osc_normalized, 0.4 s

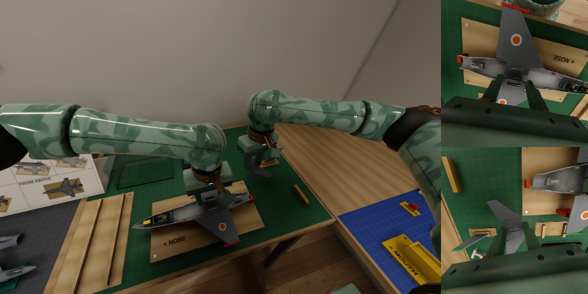R 484 -221 892, 0 1 -100, -17 98 1, 35. L 410 -57 878, 0 -1 -100, 0 100 -1, 49. Base. Camera 185 -23 1287, 70 -20 -68, -28 -96 0

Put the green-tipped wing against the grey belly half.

[0.000, 0.000, 0.000, 0.000, 0.000, 0.000, 0.43, -0.004, 0.001, -0.034, 0.000, 0.002, 0.014, 0.20, 0.000, 0.000, 0.000]
